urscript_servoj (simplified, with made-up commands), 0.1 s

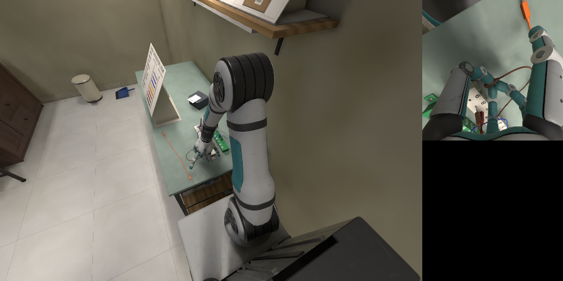R joints 7 24 127 19 34 -32, 462 -5 33, -3 18 -98, 99 15 0, 8, tips 0 -11 132, 93 -30 143, 7 10 132, -7 10 132, -94 -30 143. Torso joints 640. Base. Head -25 51. Camera 11 154 780, 57 -27 -78, -42 -91 0
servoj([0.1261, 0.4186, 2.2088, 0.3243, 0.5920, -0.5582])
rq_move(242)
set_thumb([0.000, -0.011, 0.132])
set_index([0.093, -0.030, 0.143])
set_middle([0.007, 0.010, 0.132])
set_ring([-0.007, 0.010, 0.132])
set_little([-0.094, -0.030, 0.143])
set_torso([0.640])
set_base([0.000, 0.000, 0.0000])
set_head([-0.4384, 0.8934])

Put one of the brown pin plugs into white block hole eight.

servoj([0.1240, 0.4178, 2.2093, 0.3225, 0.5917, -0.5544])
rq_move(255)
set_thumb([0.000, -0.009, 0.131])
set_index([0.094, -0.030, 0.142])
set_middle([0.006, 0.008, 0.131])
set_ring([-0.005, 0.007, 0.130])
set_base([0.000, 0.000, -0.0003])
